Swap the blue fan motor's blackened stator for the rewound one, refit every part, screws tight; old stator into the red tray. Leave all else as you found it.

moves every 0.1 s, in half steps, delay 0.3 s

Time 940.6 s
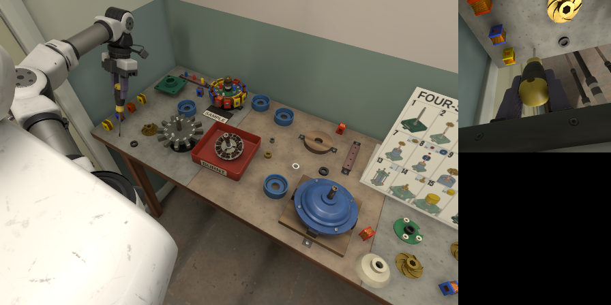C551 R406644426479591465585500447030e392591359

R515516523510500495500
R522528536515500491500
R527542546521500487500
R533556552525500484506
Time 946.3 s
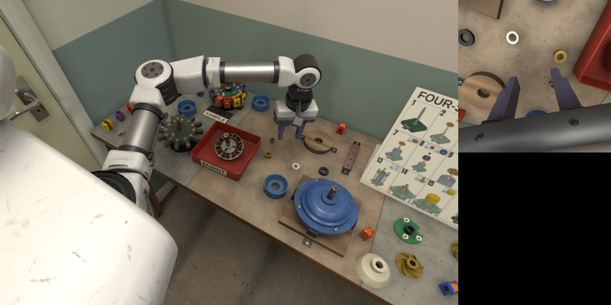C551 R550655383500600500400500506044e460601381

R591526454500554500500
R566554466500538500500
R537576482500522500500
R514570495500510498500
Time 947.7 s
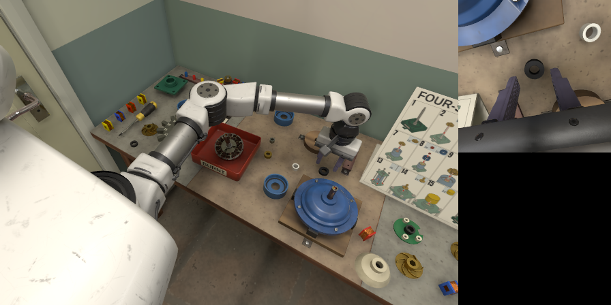C551 R576671370500600500416500555044e485612375

R500526500
R500520500500500500460
R500512500500500500460
R500506500500500500460
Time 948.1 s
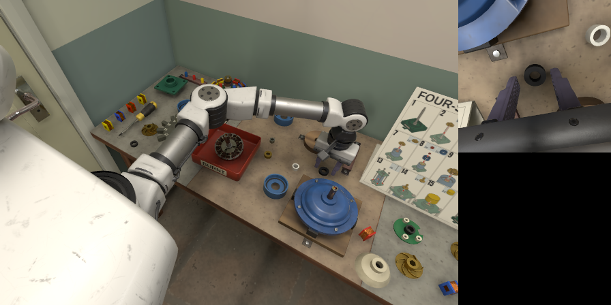C551 R576677370500600500416500554044e485614375

hold
R500500500500500500460
hold
hold
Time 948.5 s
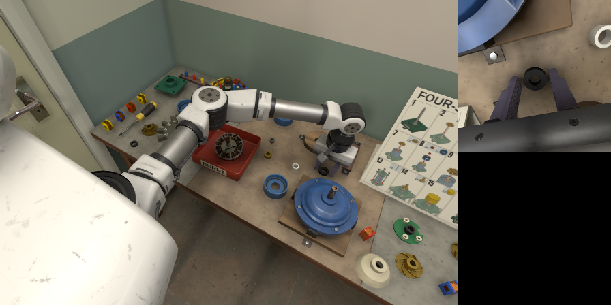C551 R576679370500600500416500555031e485615375

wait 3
R500486500
R500466500
R500436500
R500414502
R500396500
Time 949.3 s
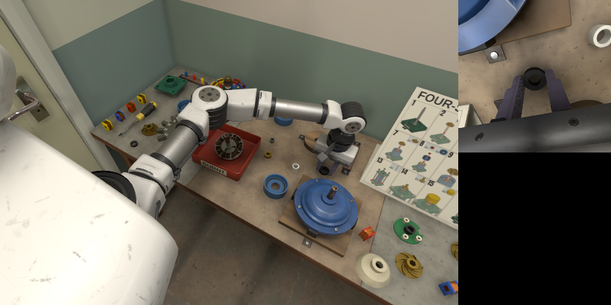C551 R576674370500600500416500554030e485614375

R498390498
R495392482
R490400463
R482422437
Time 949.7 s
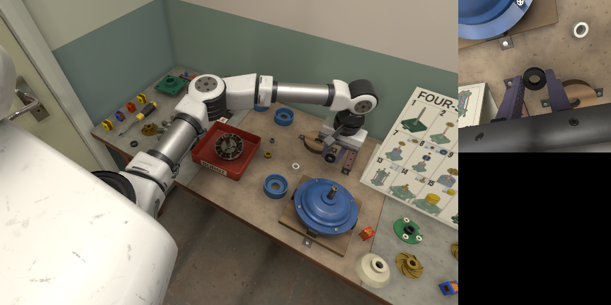C551 R576656370500600500416500555030e485603374

R474448414
R469476400
R469492396
R471502398
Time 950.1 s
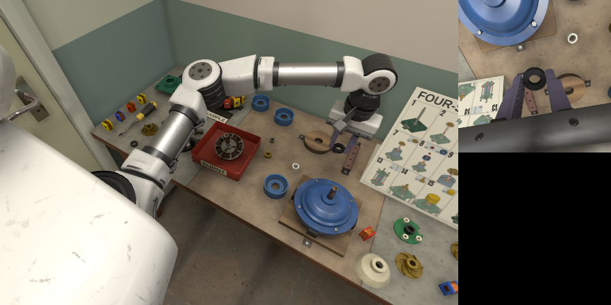C551 R572639358500600500416500555030e483594373

R474508406
R482518437
R492528469
R497528492
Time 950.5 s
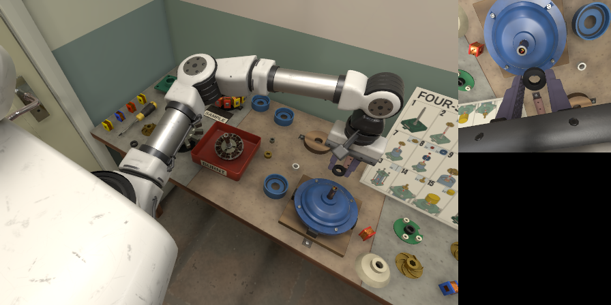C551 R565639337500600500416500555030e483592372

R500522500
R500518502
R500516500
hold
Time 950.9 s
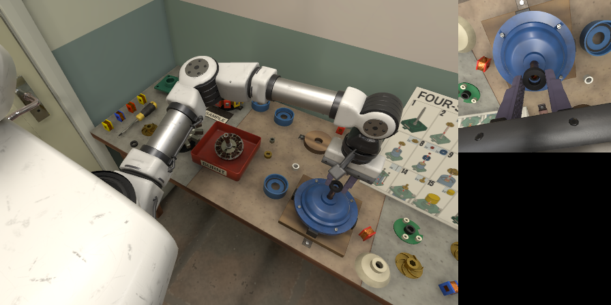C551 R564644333500600500416500555030e483594373

hold
R500520500
R500532500
R500546500
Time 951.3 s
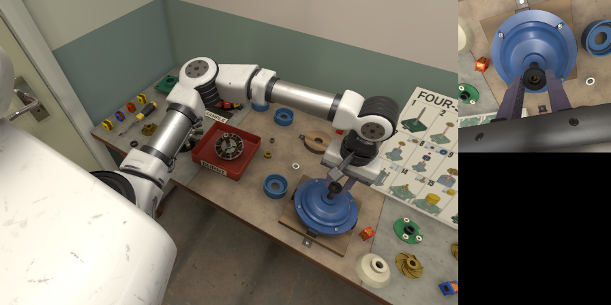C551 R564645333500600500416500555030e483595373

R498554500
R498548500
R498540500
R498534500
